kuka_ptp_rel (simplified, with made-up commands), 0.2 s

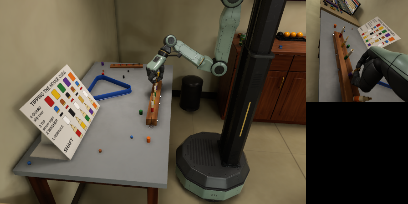R joints 1 -5 127 28 -94 -40, 461 107 100, 2 2 -100, 66 75 3, 1, tips 23 40 129, 25 68 131, 8 54 76, -13 51 67. Torso joints 693. Base. Camera 345 1323 767, 9 -83 -55, -99 -11 1

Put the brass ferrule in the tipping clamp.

PTP_REL {A1 -0.02, A2 -0.20, A3 0.09, A4 -0.02, A5 0.10, A6 -0.04}
GRIP(2.4)
SET_thumb({thumb_x 0.1, thumb_y -2.1, thumb_z 1.0})
SET_index({index_x 0.1, index_y 2.0, index_z 1.0})
